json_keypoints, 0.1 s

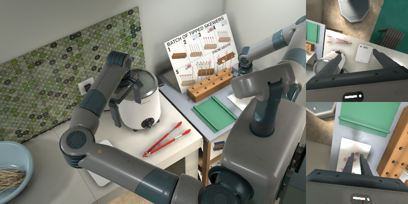R 337 -673 45, 0 1 -100, 95 -32 0, 23. L 577 -38 411, 0 0 -100, 0 100 0, 128. Base. Camera -92 690 1518, 41 -54 -74, -85 -53 -8
{"right": {"points": [337.6, -673.4, 165.2, 316.8, -665.8, 45.3, 357.8, -679.7, 45.1]}, "left": {"points": [577.3, -37.8, 530.9, 577.0, 36.5, 411.0, 577.1, -111.5, 410.7]}, "base": [0.0, 0.0, 0.000]}

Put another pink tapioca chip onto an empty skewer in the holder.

{"right": {"points": [337.7, -673.5, 165.2, 316.9, -665.9, 45.3, 357.9, -679.7, 45.1]}, "left": {"points": [577.4, -37.7, 530.7, 577.2, 36.4, 410.8, 577.2, -111.6, 410.6]}}
